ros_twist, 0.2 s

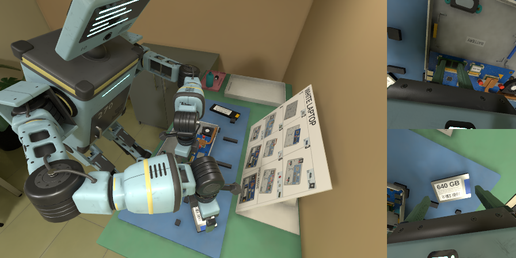R 620 -265 50, 0 0 -100, 59 -81 0, 108. L 497 -90 34, 1 0 -100, -2 100 0, 29. Base. Camera 666 -494 646, -24 67 -71, 94 34 1

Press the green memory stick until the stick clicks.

right_twist: {linear: {x: 0.000, y: 0.000, z: 0.000}, angular: {x: 0.00, y: 0.00, z: 0.00}}
right_gripper: {position: 0.108}
left_twist: {linear: {x: 0.000, y: 0.001, z: 0.056}, angular: {x: 0.00, y: 0.00, z: 0.00}}
left_gripper: {position: 0.029}
cmd_vel: {linear: {x: 0.000, y: 0.000}, angular: {z: 0.00}}
